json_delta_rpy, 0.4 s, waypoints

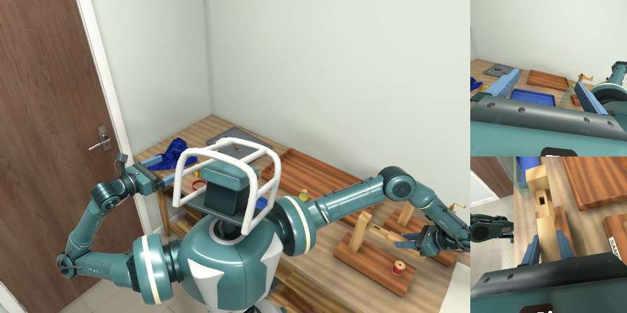R -33 -626 1026, 64 36 -68, 48 -88 -1, 32. L 303 103 1326, 41 -91 -7, -91 -41 6, 110. Base. Camera -486 163 1944, 75 -27 -61, -34 -94 -1

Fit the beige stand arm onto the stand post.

{"right": {"position": {"x": 7.6, "y": 5.2, "z": 1.1}, "rotation": {"roll": 0.0, "pitch": -0.1, "yaw": 0.0}, "grip": 0.00}, "left": {"position": {"x": 0.1, "y": -0.1, "z": -0.2}}, "base": {"forward": 0.2, "left": 0.1, "turn_left": 0.0}}
